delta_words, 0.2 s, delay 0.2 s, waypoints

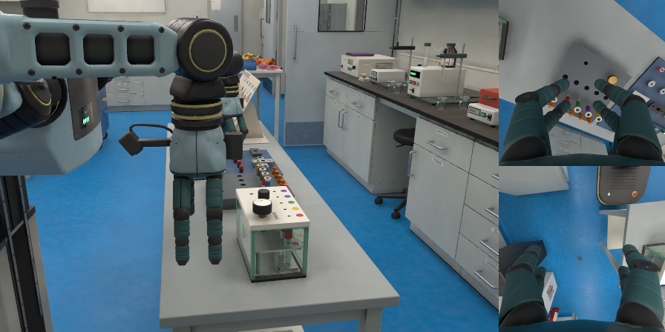R -61 261 533, 0 100 0, -6 0 100, 112, tips 19 -66 131, 19 66 131, -19 66 131, -19 -66 131. L -58 357 1275, 0 100 -1, -62 1 79, 34, tips 19 25 131, 19 -25 131, -19 -25 131, -19 25 131. Base. Camera 540, 0 32 95, 100 0 0

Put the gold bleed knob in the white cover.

R right 0 tipaway 0 L left 22 down 43 away 61 tipaway 1 ccw 25 open 1t499500500i500500500m500500500r500501500 B500499500
